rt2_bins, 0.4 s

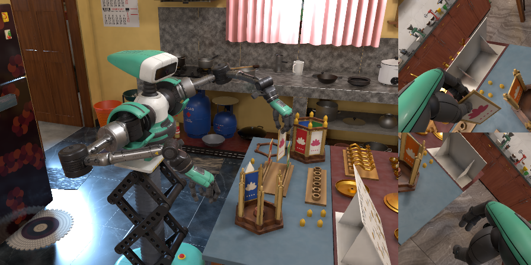R 397 -401 331, 0 0 -100, 96 26 0, 34, tips 15 22 124, 24 71 125, 6 71 125, -10 40 66, -21 39 60. L 600 111 398, 4 -1 -100, -91 42 -4, 0, tips 16 -42 124, 21 -58 125, 5 -56 123, -10 -40 66, -22 -39 59. Base. Camera 713 -1379 1031, -29 87 -40, 95 31 -2

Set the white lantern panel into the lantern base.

0 128 128 128 128 128 128 163 128 128 128 128 128 128 128 128 128 128 128 128 128 128 128 121 55 136 128 129 77 255 128 128 128 128 128 128 128 128 128 128 128 128 128 128 128 128 128 128
